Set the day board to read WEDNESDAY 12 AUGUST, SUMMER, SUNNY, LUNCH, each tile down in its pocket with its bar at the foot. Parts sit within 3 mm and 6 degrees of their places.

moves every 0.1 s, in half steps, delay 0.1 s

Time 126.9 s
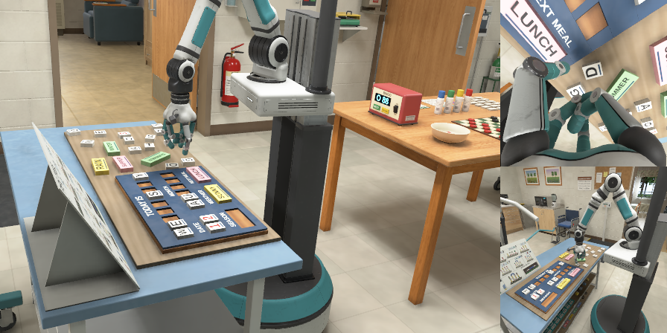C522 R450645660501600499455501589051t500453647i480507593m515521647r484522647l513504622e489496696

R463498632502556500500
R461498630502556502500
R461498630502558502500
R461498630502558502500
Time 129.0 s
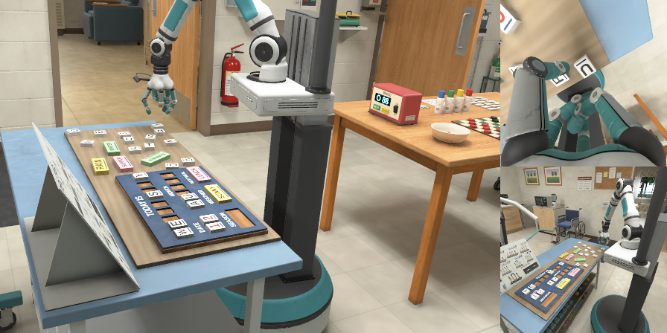C522 R420646759500600500587499549051t500453647i480507593m515521647r484522647l513504622e475499741

hold
R502498498
hold
hold
R502500500
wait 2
B500497500
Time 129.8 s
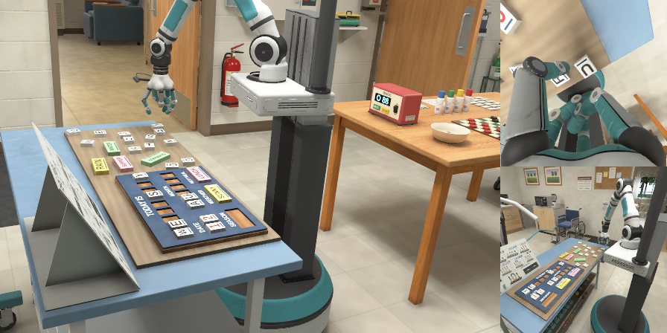C522 R420646758500600500587499549051t500453647i480507593m515521647r484522647l513504622e475499741

B500493500
B500493500
hold
hold
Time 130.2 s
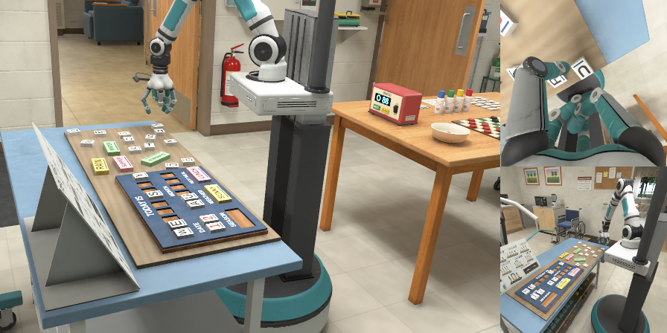C522 R419646761501600500587500549051t500453647i480507593m515521647r484522647l513504622e474499743

hold
hold
hold
R502500502
R502508502
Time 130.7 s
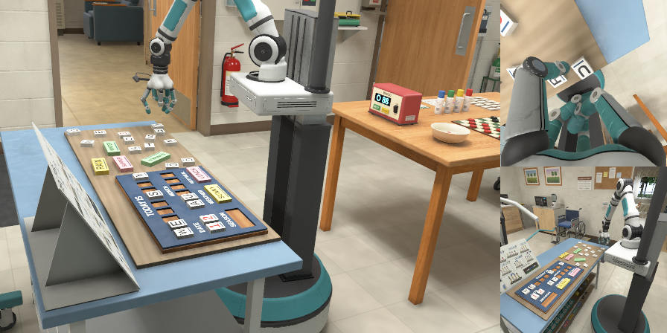C522 R419646760500600500587499549051t500453647i480507593m515521647r484522647l513504622e474499742

R502516502
R502528502
R502536504
R500536504
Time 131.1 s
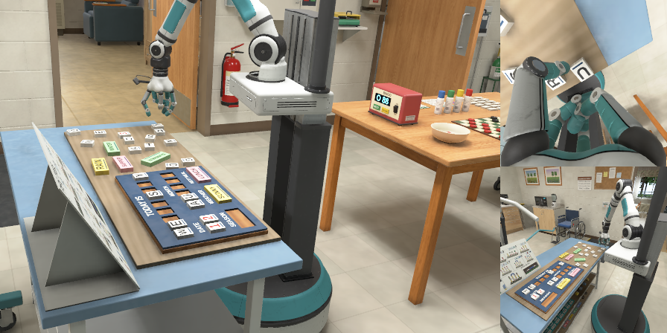C522 R419649761501600500587499549051t500453647i480507593m515521647r484522647l513504622e471501743

R502528502
R502516502
hold
R502500500
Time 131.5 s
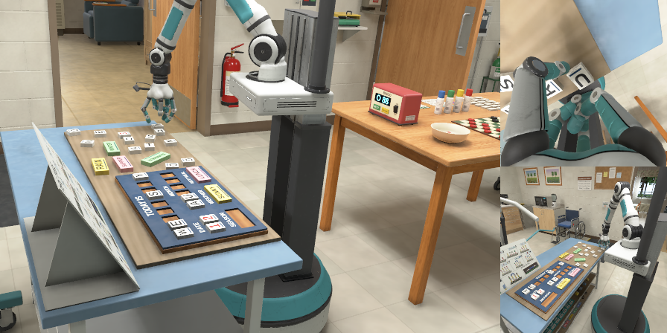C522 R419656761501600500587499549051t500453647i480507593m515521647r484522647l513504622e467504745

hold
hold
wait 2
R502510502500502502500
R504522502
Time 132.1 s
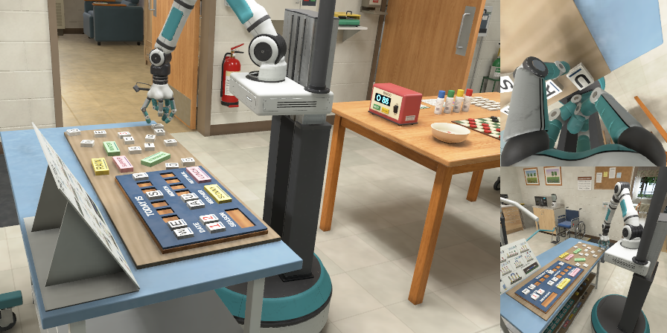C522 R419656761500600500587500549051t500453647i480507593m515521647r484522647l513504622e467505745

R504526502
R502520500
R502512500
hold
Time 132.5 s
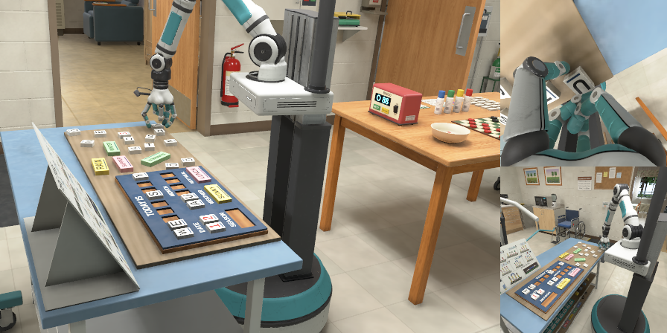C522 R419661761500600500588500548051t500453647i480507593m515521647r484522647l513504622e463508747

hold
hold
Rt500510500m498496500r503497500
hold
Rt500508500r503497500
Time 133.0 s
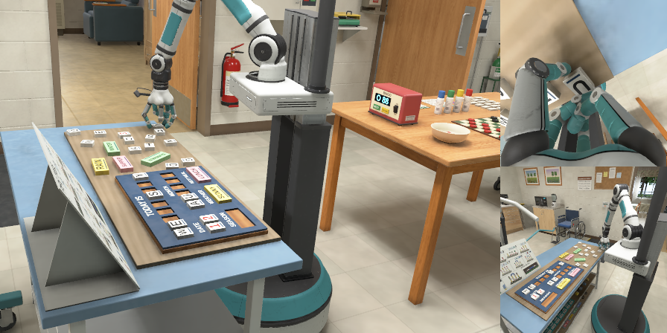C522 R419661762500600500587500548042t500460647i480507593m514519647r486520647l513504622e463508747

Rm497496500r502496500
Rt500503500r502496500
Rt500505499m497497500r502496500
Rt500507497m497496499r502496499
Rt500508497m497495499r503495499
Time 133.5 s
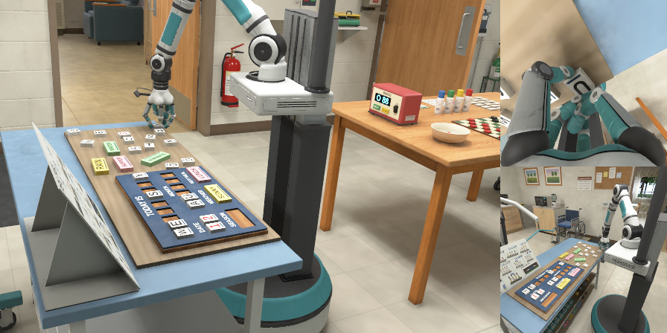C522 R419661762500600500587500548037t500462647i480507593m512517648r488517648l513504622e463508747

Rt500509496m497493497r503494498
Rt500509496m497492496r503493497
Rt500510496m498492496r503491496
hold
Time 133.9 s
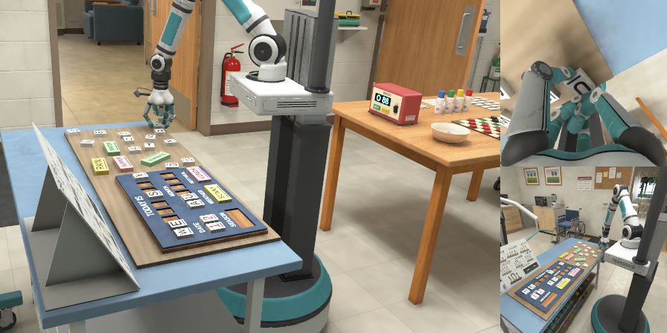C522 R419661762500600500587500548036t500463646i480507593m511517648r488517648l513504622e463508747

hold
R502488498
R504474494500498500500
R508452471500484500500
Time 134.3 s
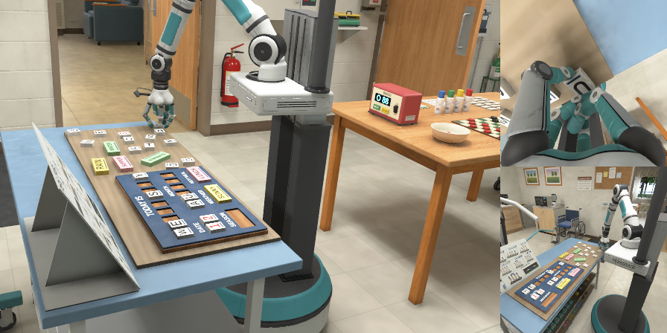C522 R419661761500600500587500548035t500463646i480507593m511516648r488517648l513504622e464507746

R515440441500466502500
R521452405500444502500
R530474380500428502500
R531490368502422502500
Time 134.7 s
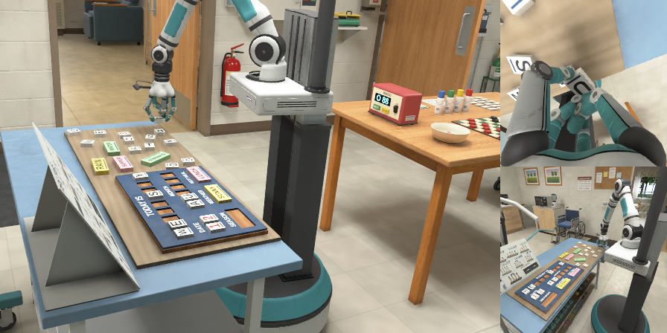C522 R423650746499600501569501573035t500463646i480507593m511516648r489517648l513504622e473498735

R533496366502420502500
R533498364502420502500
R533500364502420500500
R533500364502420500500
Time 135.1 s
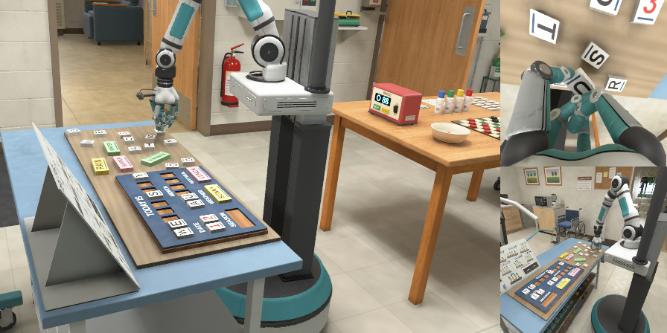C522 R429649717496600502517498599035t500463646i480507593m511516648r489517648l513504622e477496720

R533500366502418500500
R531498366502418500500
R531500366502420500500
R531500364502420500500
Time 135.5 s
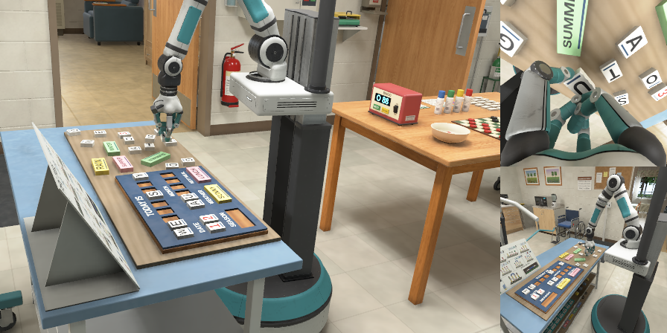C522 R436649689495600503459495591035t500463646i480507593m511516648r489517648l513504622e481496706

R531500364504420500500
R533500366504420500500
R531500366504420500500
R531498366504420498500
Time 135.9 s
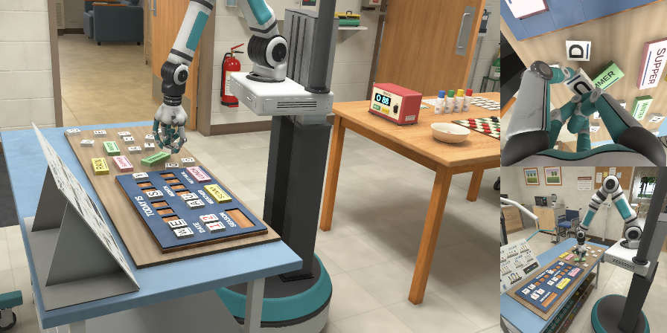C522 R442649663493600504419492559035t500463646i480507593m511516648r489517648l513504622e484499695

R531498364506420498500
R531500368506422500500
R529500374506424500500
R526498390504434498500
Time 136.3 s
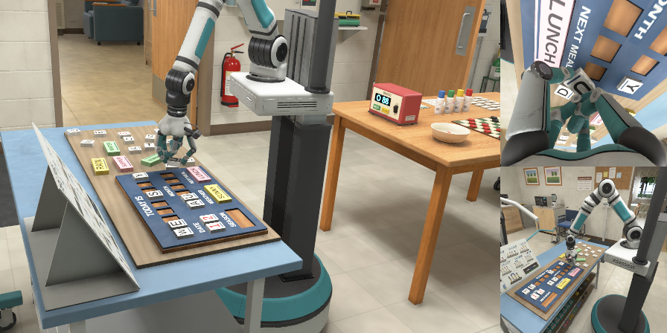C522 R449650631491599505400491496035t500463646i480507593m511516648r489517648l513504622e489506678

R521498409504444498500
R516506433504458500500
R511512453502472500500
R507512476500484500500
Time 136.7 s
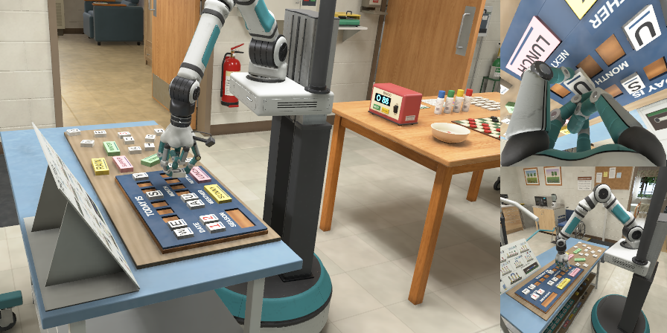C522 R453650614490599505408493462035t500463646i480507593m511516648r489517648l513504622e490511671

R503508490
R502502498498498500500
hold
R500498502
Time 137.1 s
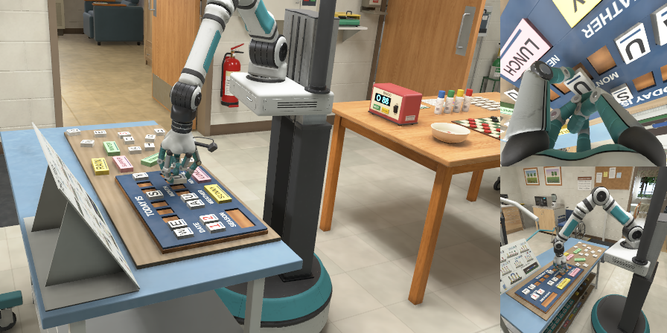C522 R453652610490599505411493455035t500463646i480507593m511516648r489517648l513504622e490514668

hold
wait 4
R500498506
hold
hold
